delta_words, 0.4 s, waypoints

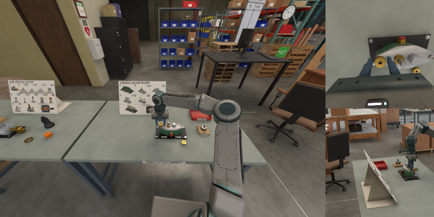R -15 561 555, 2 100 2, 100 -2 1, 41. Camera 647, 0 60 80, 100 0 0

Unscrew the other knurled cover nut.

R right 1 tipaway 1 cw 49 tipleft 1
